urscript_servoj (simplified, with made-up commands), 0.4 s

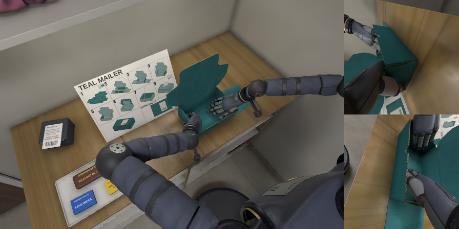R joints 71 45 -97 100 69 -47 -16, 512 -157 11, 12 -26 -96, 31 93 -22, 30, tips 56 104 74, 27 144 97, 4 154 101, -18 145 98, -40 123 85. L joints 85 34 -126 111 3 -42 34, 526 81 26, 68 21 -70, -18 98 12, 8, tips 13 -41 125, 21 -64 125, 5 -64 125, -12 -66 121, -27 -62 109. Torso joints 759. Base. Camera 145 311 870, 47 -19 -86, -39 -92 -1
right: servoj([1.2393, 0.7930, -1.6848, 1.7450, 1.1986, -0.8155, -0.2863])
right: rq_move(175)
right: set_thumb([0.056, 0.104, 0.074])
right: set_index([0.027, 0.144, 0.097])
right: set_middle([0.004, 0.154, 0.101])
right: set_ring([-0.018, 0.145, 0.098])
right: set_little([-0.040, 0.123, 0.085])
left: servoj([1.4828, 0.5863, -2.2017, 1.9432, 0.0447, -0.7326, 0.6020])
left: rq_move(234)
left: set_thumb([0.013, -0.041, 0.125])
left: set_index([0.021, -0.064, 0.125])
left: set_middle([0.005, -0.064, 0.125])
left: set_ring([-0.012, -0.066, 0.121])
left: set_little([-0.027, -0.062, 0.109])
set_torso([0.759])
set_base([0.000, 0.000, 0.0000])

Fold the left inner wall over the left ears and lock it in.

right: servoj([1.2457, 0.7586, -1.7059, 1.7000, 1.2065, -0.8751, -0.2878])
right: rq_move(213)
right: set_thumb([0.056, 0.103, 0.074])
right: set_index([0.027, 0.144, 0.096])
right: set_middle([0.008, 0.127, 0.122])
left: servoj([1.4149, 0.5868, -2.1952, 1.8965, -0.0549, -0.7338, 0.6117])
left: rq_move(255)
left: set_thumb([0.015, -0.047, 0.122])
left: set_index([0.021, -0.063, 0.124])
set_torso([0.758])
set_base([0.000, 0.000, -0.0001])
